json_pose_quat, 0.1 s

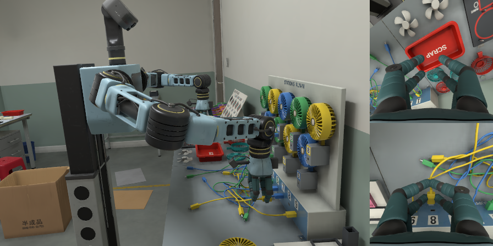R 501 -269 868, -1 0 -100, 3 100 0, 0, tips 18 -7 127, 19 2 125, -19 12 129, -19 -14 129. L 377 320 964, 0 0 -100, 48 88 0, 26, tips 18 21 131, 19 -21 131, -19 -21 131, -19 21 131. Base. Camera 304 -1063 1288, -2 98 -22, 100 0 -7
{"right": {"position": [0.501, -0.269, 0.868], "rotation": [0.006, -0.014, -1.000, 0.000], "gripper": 0.000, "thumb": [0.018, -0.007, 0.127], "index": [0.019, 0.002, 0.125], "middle": [-0.019, 0.012, 0.129], "ring": [-0.019, -0.014, 0.129]}, "left": {"position": [0.377, 0.320, 0.964], "rotation": [0.001, 0.249, 0.969, 0.002], "gripper": 0.026, "thumb": [0.018, 0.021, 0.131], "index": [0.019, -0.021, 0.131], "middle": [-0.019, -0.021, 0.131], "ring": [-0.019, 0.021, 0.131]}, "base": [0.000, 0.000, 0.000]}

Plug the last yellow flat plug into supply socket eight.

{"right": {"position": [0.524, -0.268, 0.851], "rotation": [0.002, 0.010, -1.000, 0.005], "thumb": [0.018, 0.015, 0.112], "index": [0.019, -0.028, 0.100], "middle": [-0.019, -0.030, 0.095], "ring": [-0.019, 0.030, 0.094]}}
